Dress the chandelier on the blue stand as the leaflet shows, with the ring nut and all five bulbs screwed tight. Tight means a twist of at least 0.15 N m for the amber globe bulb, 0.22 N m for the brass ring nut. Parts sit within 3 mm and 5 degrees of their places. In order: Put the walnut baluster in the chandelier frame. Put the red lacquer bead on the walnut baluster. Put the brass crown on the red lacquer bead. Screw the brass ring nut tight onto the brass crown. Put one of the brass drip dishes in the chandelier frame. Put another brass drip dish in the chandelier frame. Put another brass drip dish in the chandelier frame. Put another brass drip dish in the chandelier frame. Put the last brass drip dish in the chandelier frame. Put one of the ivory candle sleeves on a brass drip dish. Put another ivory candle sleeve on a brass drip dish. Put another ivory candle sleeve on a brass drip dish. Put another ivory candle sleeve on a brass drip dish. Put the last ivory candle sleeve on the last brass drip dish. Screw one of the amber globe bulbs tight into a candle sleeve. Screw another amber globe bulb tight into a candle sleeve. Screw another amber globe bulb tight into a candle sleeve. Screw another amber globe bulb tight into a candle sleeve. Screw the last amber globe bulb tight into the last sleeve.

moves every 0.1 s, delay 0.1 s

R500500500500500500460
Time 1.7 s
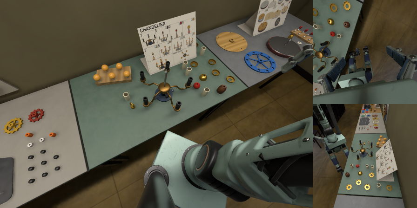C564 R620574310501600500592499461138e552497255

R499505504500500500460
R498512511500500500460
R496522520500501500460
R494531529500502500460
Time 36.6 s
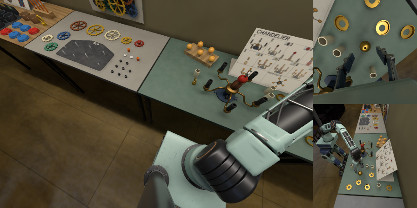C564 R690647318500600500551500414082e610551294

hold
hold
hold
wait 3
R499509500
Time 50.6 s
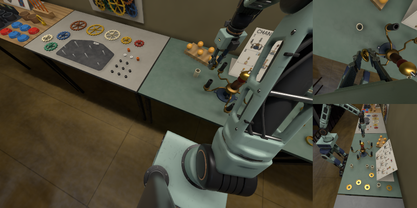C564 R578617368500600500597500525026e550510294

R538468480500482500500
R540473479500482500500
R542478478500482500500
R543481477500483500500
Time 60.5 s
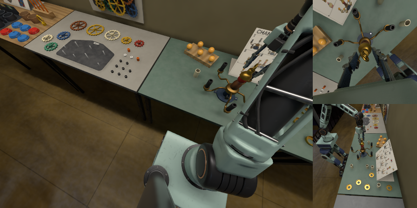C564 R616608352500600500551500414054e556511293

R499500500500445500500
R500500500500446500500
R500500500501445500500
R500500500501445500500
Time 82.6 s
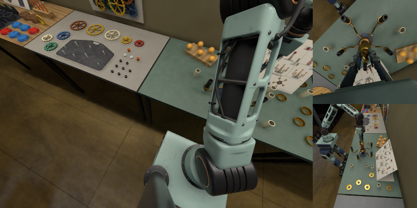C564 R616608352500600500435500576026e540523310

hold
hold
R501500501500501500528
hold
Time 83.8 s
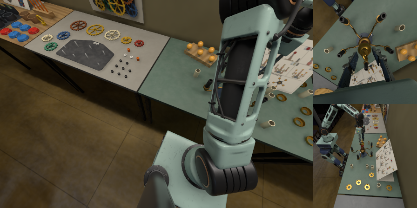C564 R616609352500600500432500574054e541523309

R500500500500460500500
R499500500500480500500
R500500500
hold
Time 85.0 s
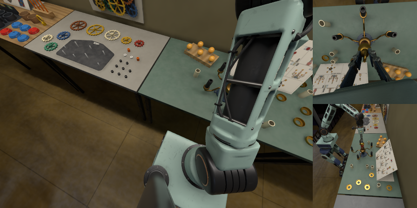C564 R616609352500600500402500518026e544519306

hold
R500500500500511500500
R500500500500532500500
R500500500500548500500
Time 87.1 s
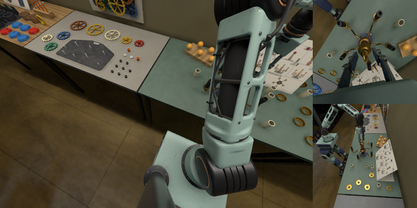C564 R616609352500600500443500582054e539525311

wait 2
R500500500500479500500
R500500500500457500500
R500500500501450500500
R500500500501449500500
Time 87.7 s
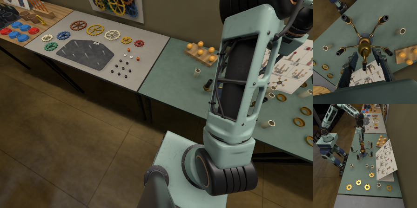C564 R616609352500600500420500561054e541522309

R500500500500449500500
R500500500500450500500
R500500500500450500500
R500499500501449500500e508492490
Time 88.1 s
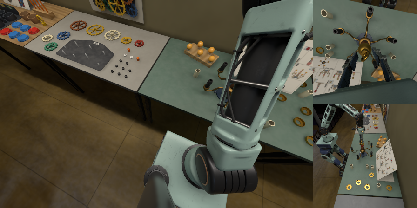C564 R616609352500600500401500488054e546517304

R500500500501449500500
R499500500500450500500
R500500500500449500500
R500499500501450500500
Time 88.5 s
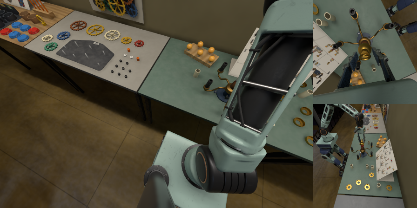C564 R616609352500600500437500423054e550514299

R500500500501460500500
R500499500500472500500
R500492500500483500500
R502484501500492500528
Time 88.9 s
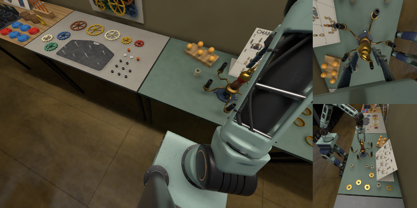C564 R616609352500600500493500400054e554512296

R509478502500494500500
R518479505500493500500
R527486507500493500500
R530494507500493500500
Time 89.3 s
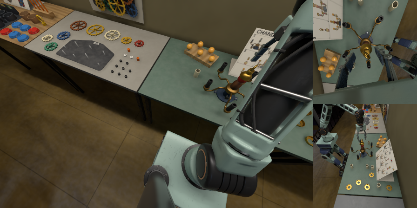C564 R620600353500600500505500400080e556512295

R525499506500495500500
R517499504500496500500
R508499502
hold
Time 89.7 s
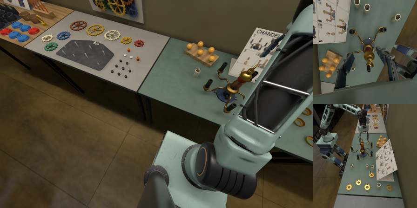C564 R630598356500600500514500401082e564517300

hold
hold
B501499500
B502497500
B503493500
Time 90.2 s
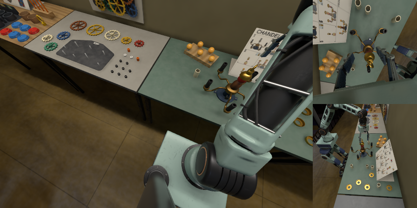C564 R631598356500600500514500401082e564518300

B505489500
B507486500
B508482500
B509479500
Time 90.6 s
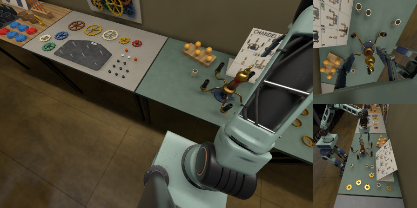C564 R631598356500600500514500401082e563518300

B511476500
B513473500
B514471500
B514469499
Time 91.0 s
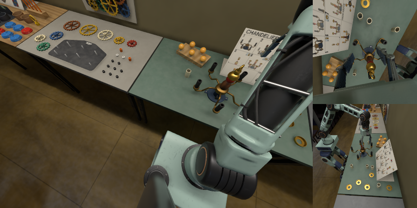C564 R631598356500600500514500401082e563518300

B516466499
B516465500
B517464500
B517463500
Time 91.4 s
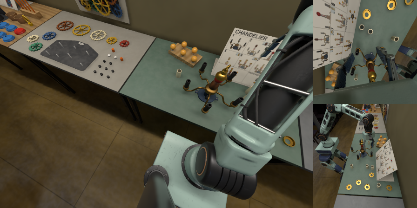C564 R631598356500600500514500401082e562518300

B518462500
B518461500
B518461500
B518462500
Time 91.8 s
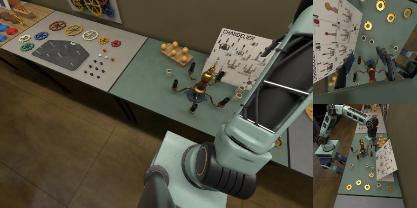C564 R631598356500600500514500401082e562518300

B517463500
B517464500
B516465500
B515467500
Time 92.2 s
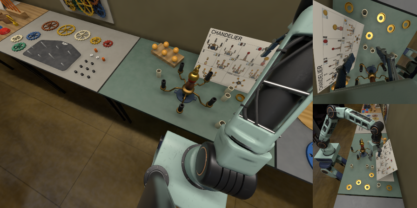C564 R631598356500600500514500401082e565518300

B515469500
B513472500
B512474499
B510477499
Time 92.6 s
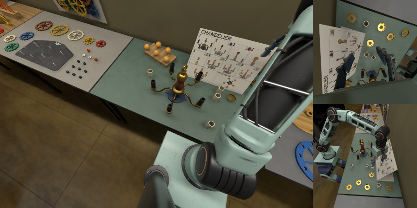C564 R631598356500600500514500401082e563518300

B509480500
B508484500
R499500500 B507487500
B505490500
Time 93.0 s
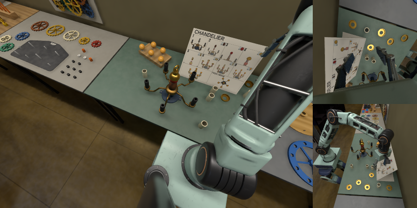C564 R631598356500600500514500401082e564518300

B503494500
hold
hold
hold
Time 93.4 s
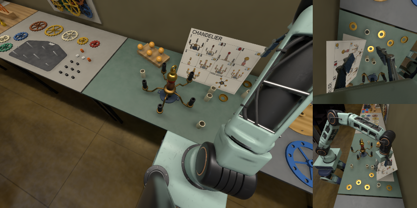C564 R631598356500600500514500401082e564518300

hold
hold
R501507494500498500500
R502515486500495500500
R504525476500491500500
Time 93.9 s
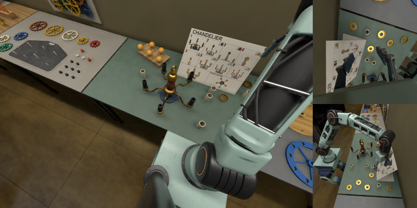C564 R631599355500600500515500401082e564517299

R505533469500488500500
R506538464500487500500
R506539464500486500500
R506539463500486500500
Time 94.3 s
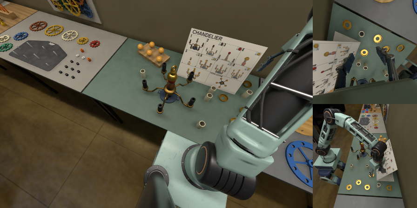C564 R633611345500600500529500404082e565515295

R506541463500486500500
R506541466500487500500
R504543470500487500500
R503541479500488499500
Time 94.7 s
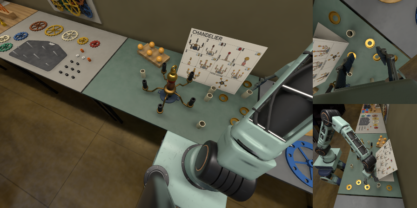C564 R637631327500600500551500414082e571515292

R502538488500490499500
R501529495500492500500
R500518498500495500500
R500509499
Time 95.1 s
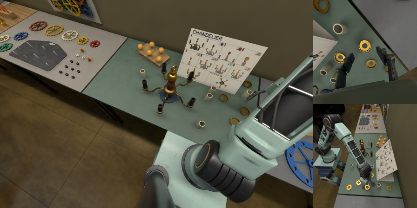C564 R638647321500600500564500423082e578519294

hold
hold
hold
hold
hold
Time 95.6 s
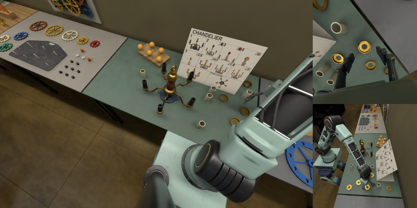C564 R638650320500600500565500424082e579520294

hold
R501508501
R501517502
R501527502
R501530502
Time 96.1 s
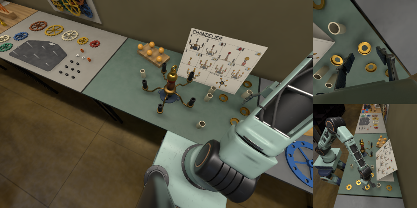C564 R638655321500600500565500424082e581522296

R500526501
R501516500
R500508500
Re498502504
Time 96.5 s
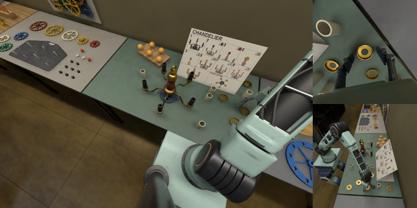C564 R639664321500600500565500424082e585528299

hold
R500499500500499500469
hold
R500500500
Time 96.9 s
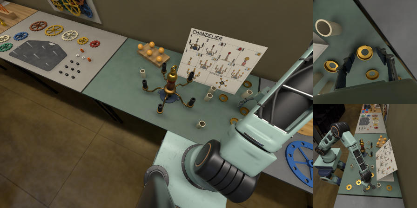C564 R639664321500600500565500424078e585528300

hold
hold
hold
hold
R500500500500500500493
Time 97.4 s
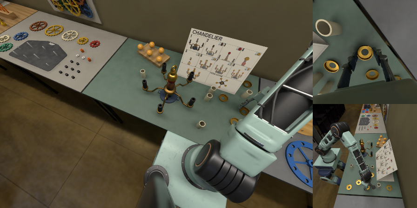C564 R638665321500600500565500424057e585528300

R500500500500500500504
hold
hold
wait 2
R500491500500499500500
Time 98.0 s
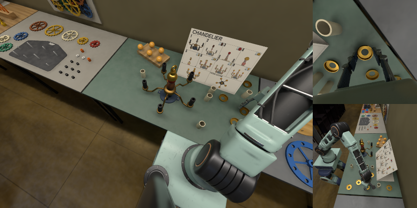C564 R638665321500600500565500424056e585528300

R498481502500498500500
R489474507500496500500
R478472514499495500500
R468473522499494500500
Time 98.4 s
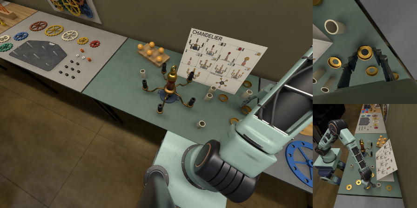C564 R637658323500600501568501427056e581524298

R462477526499493500500
R459480528500493500500
R458480529500493501500
R458480528500493501500
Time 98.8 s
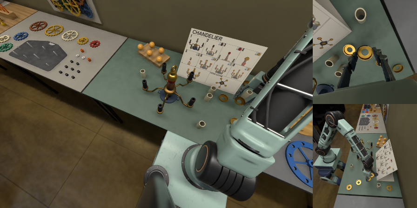C564 R623648331501600500574499433056e568516297

R459480528500493501500
R459481528500493501500
R458480529500493500500
R459480529500493500500
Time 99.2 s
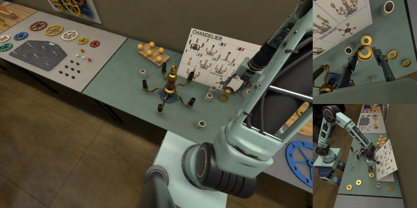C564 R602638345500600500581500442056e557512295

R459480528500493501500
R459480528500493501500
R458480528500493500500
R459480528500493500500
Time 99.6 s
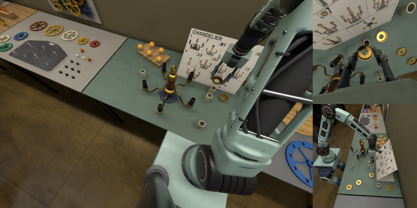C564 R584629357500600500587500451056e548510293

R459480529500493501500e483502504
R460481528500493501500
R463484526500494500500
R470491520500495500500
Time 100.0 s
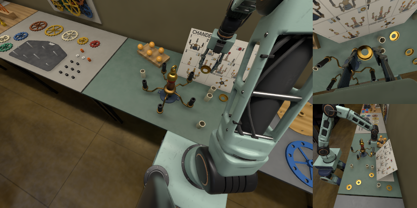C564 R566621368500600500592500460056e541510295

R478500515501496501500
R487508509501497501500
R495512504500498500500
R499508501
